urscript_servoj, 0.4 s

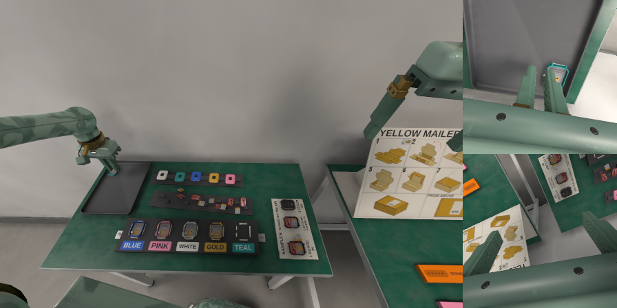R joints 129 48 -95 111 -107 124 -159, 410 -212 400, 0 0 -100, 0 100 0, 110. L joints 90 69 -112 72 118 -74 32, 453 541 57, -2 -1 -100, -16 99 -1, 12. Torso joints 329. Base. Camera 147 18 584, 66 15 -74, 22 -98 0
servoj([2.2461, 0.8373, -1.6540, 1.9331, -1.8671, 2.1666, -2.7776]) # right
rq_move(0) # right
servoj([1.5662, 1.2014, -1.9521, 1.2588, 2.0604, -1.2915, 0.5541]) # left
rq_move(226) # left
set_torso([0.329])
set_base([0.000, 0.000, 0.0000])

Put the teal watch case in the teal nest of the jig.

servoj([1.5058, 1.1267, -1.9296, 1.0926, 2.1115, -1.2654, 0.4396]) # left
set_base([0.000, 0.000, 0.0002])
